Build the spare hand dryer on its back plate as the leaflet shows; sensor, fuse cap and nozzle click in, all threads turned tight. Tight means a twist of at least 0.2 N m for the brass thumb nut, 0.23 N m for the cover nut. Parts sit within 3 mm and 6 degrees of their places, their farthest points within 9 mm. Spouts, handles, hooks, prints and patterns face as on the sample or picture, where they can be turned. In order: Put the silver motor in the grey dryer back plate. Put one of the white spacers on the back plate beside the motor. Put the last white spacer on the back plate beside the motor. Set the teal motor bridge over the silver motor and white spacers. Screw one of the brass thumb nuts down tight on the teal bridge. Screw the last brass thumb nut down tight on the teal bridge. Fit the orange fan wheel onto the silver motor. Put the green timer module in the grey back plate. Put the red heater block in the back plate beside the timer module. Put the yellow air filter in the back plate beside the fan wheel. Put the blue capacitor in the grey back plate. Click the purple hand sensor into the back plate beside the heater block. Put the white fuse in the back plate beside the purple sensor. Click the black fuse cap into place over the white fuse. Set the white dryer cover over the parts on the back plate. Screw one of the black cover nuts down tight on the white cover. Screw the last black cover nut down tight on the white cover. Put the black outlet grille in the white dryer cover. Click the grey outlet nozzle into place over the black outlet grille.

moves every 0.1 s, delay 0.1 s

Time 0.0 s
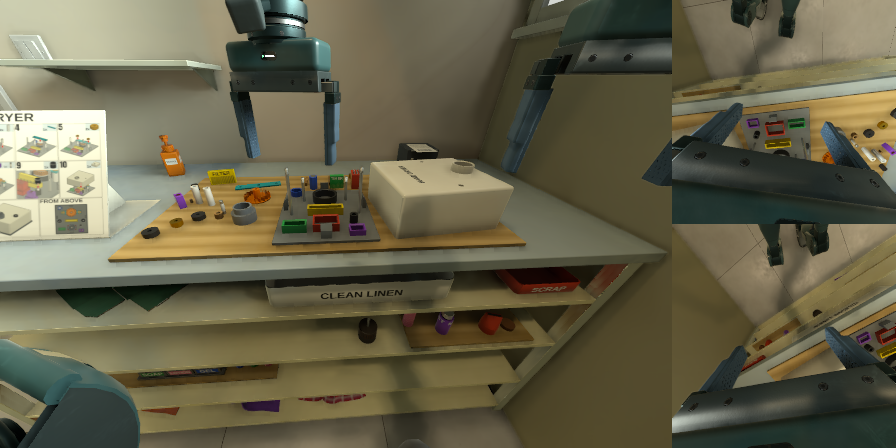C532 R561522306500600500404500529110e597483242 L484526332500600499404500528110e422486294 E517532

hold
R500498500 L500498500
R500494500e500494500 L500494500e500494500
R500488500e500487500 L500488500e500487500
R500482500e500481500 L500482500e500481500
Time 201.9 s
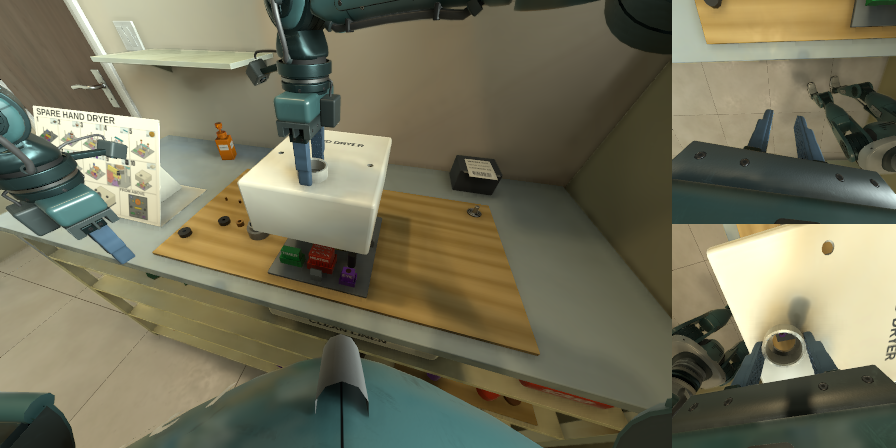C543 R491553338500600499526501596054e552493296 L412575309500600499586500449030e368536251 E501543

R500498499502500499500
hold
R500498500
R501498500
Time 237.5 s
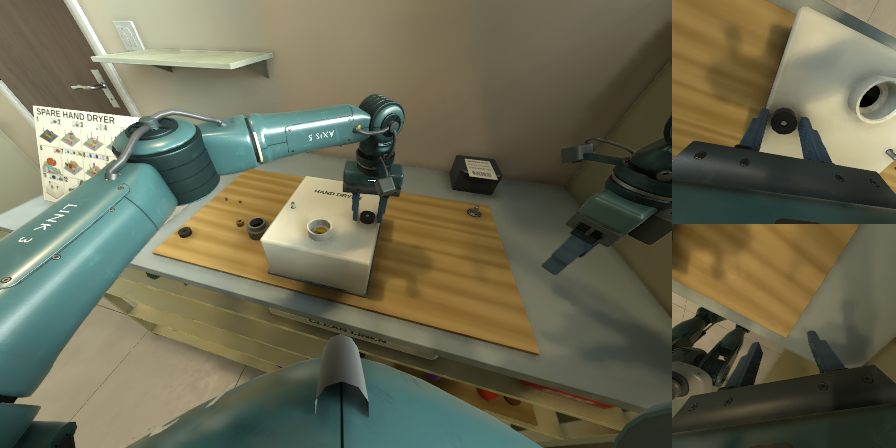C543 R592575308500600500589500547064e635532247 L517588348499600500401499514042e451535313 E501543

L500493500500500499500
L499481501500497499500
L492470502500492500500
L481465503500485501500
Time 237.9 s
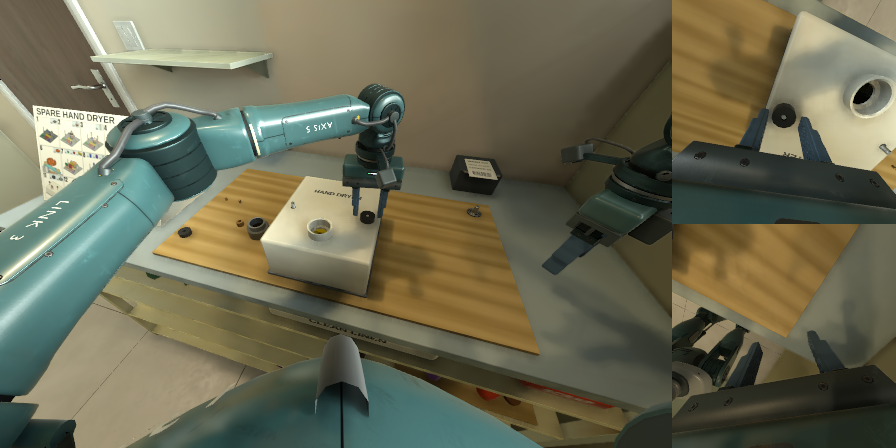C543 R592575308500600500589501547064e635532247 L516581348500600500400500510042e450532313 E501543

L469469504500481500508
L458482506500480500500
L451496508500480500500
L450505508500480500500
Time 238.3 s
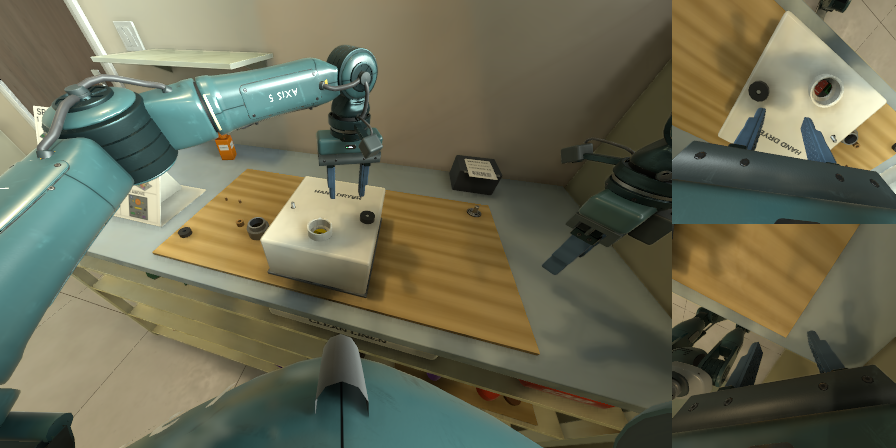C543 R592575308500600500589501547064e635532247 L500573350500600501402500481050e436527312 E501543

L451510508499480500500e460503494
L451512507499480500500e463503493
L451512507500480501500e463504490
L451513507500480501500e465506489
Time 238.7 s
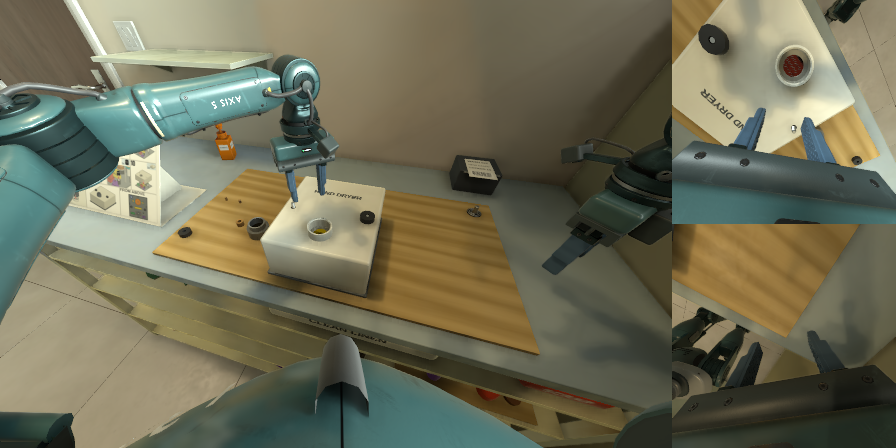C543 R592575308500600500589501547064e635532247 L479577353500600500412500453050e419529309 E501543

L451513508500481500500
L451513508500481500500
L451514507500480500500
L451513507500480500500
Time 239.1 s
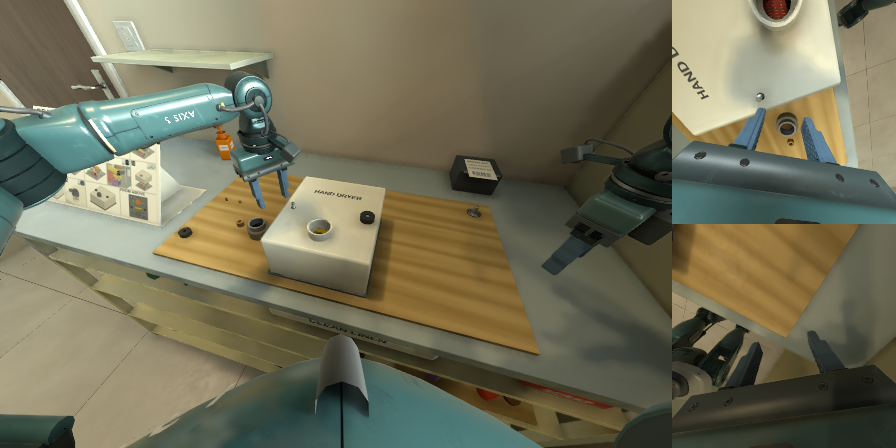C543 R592575308500600500589501547064e635532247 L458583356500600500429500430050e405532303 E501543

L451512508500480500500
L451513508500480500500
L451513507500480501500
L451513507500480501500
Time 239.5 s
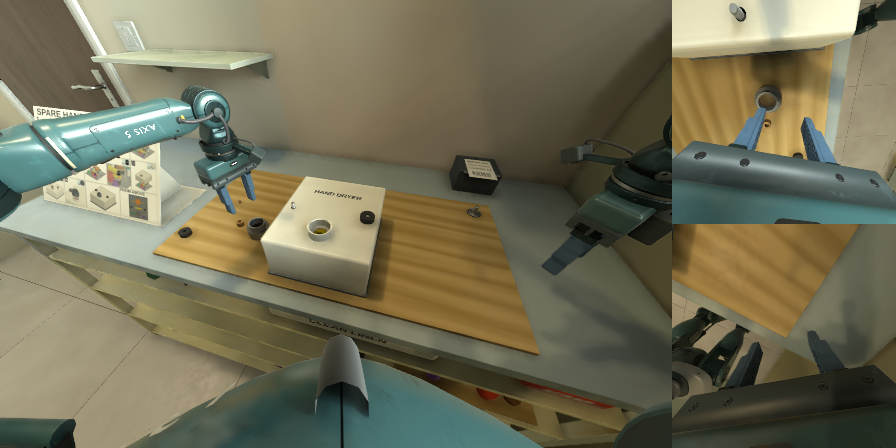C543 R592575308500600500589501547064e635532247 L437589359500600500453500412050e396536297 E501543

L451513508500480500500
L451513507500481500500
L451513507500481500500e489503490
L452513507500480500500e492502493
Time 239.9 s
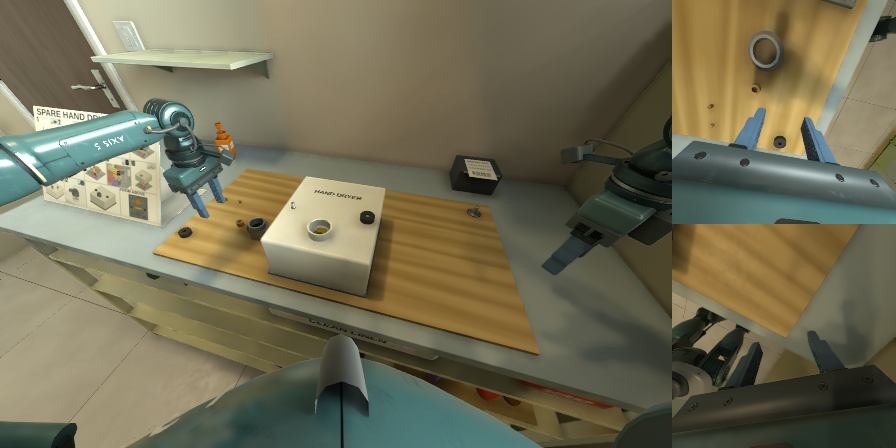C543 R592575308500600500589501547064e635532247 L417594362500600500480500402050e390538292 E501543

L453515508500480500500
L454518507500480500500
L457523506500481501500
L462527505500482501500
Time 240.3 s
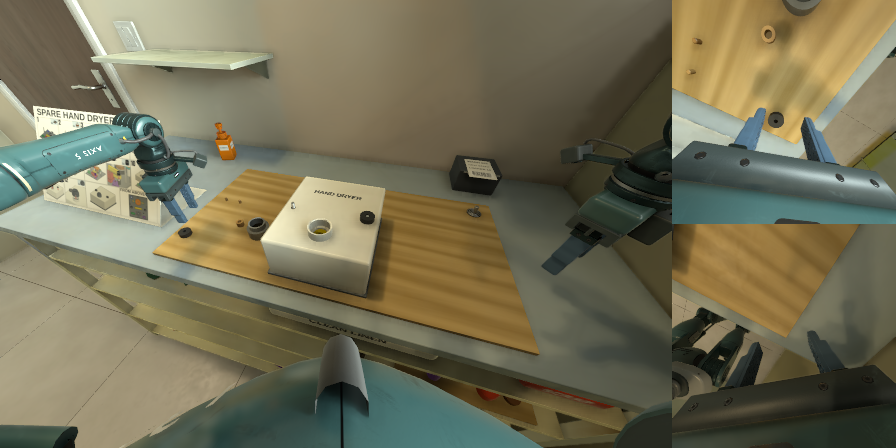C543 R592575308500600500589500547064e635532247 L397602365500600500509500400050e388541291 E501543

L473527504500485500500
L485524502500488500500
L494518501501493500500
L498512501501497501500
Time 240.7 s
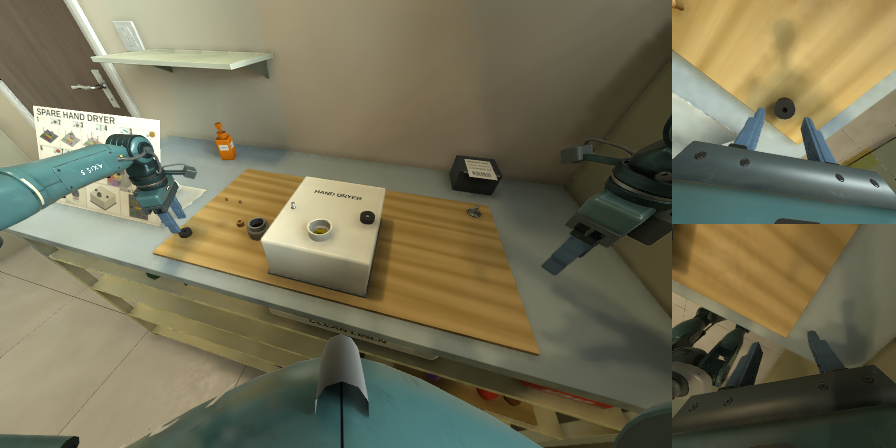C543 R592575308500600500589500547064e635532247 L389611366500600499526499403050e390545292 E501543

L499507500500498501500
hold
hold
hold
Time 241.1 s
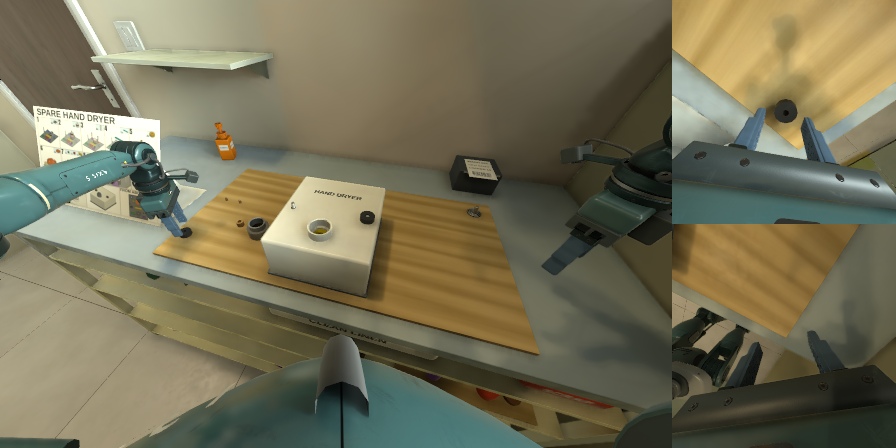C543 R592575308500600500589500546064e635532247 L389614366499600500528500404050e390547292 E501543

L500500500
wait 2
L502507500500502500500
L503513499500504500500
L502515499
L500512499500501500477
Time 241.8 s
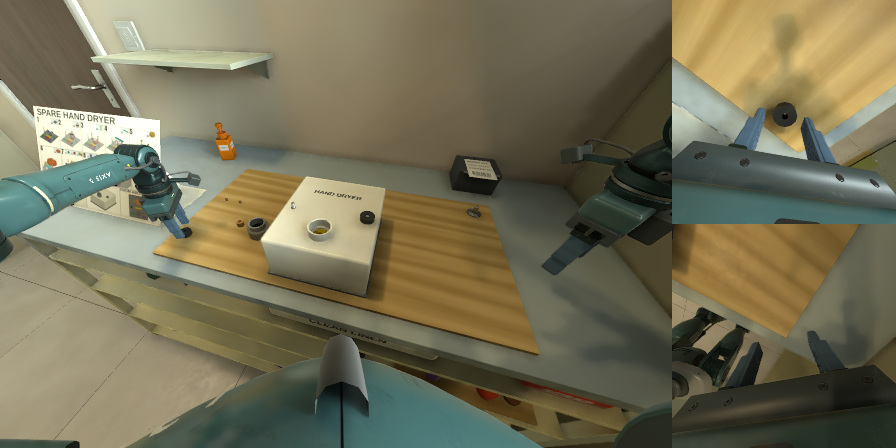C543 R592575308500600500589500547064e635532247 L390616366499600500526500403050e390548292 E501543

L500508500
hold
hold
L500500500
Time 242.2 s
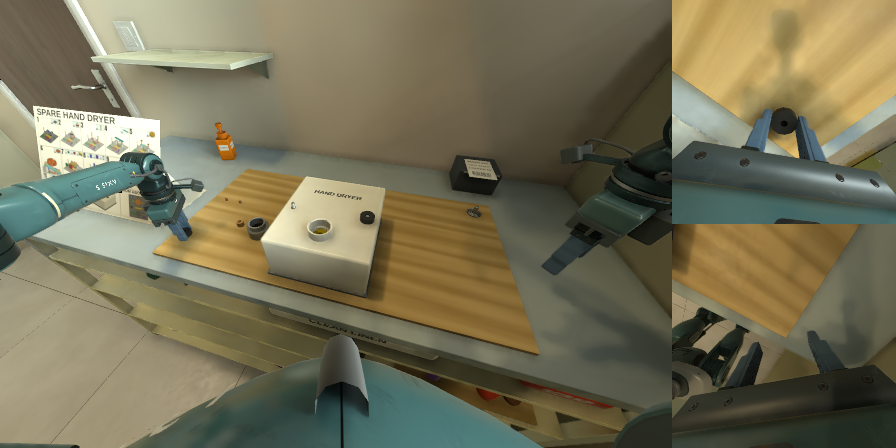C543 R592575308500600500589500547064e635532247 L390620365499600500525500403033e391549292 E501543

hold
L500500500500500500494
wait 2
L506491499500496500500
L514482499500491500500
L524476499500486500500
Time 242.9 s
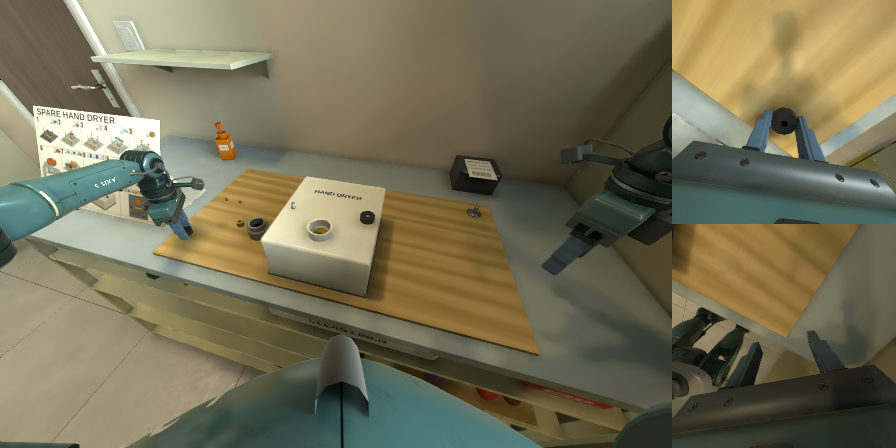C543 R592575308500600500589500547064e635532247 L392618365499600500529500404033e390549292 E501543

L534475498500483499500
L539475497500481499500
L540476497500481500500
L541477497500481500500
